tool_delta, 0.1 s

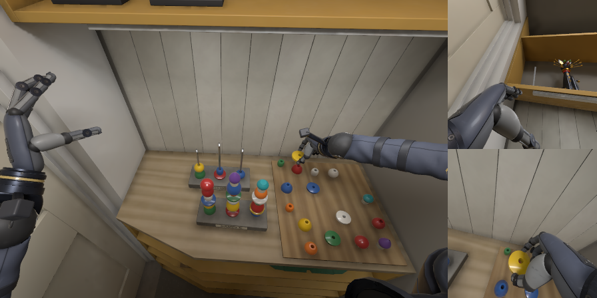R 292 588 509, -28 96 9, 30 0 95, 31, tips 15 16 124, 15 78 125, 7 45 63, -10 42 56, -22 42 51. L -293 233 327, 49 3 87, 48 82 -30, 96, tips 15 12 123, 21 -106 124, 4 -106 125, -13 -107 122, -28 -104 102. Camera 787, 0 73 68, 100 0 0

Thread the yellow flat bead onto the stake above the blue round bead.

R553489495503500490484t501519497i502482497m500499500r500500500l501499500 L500500500500500500500
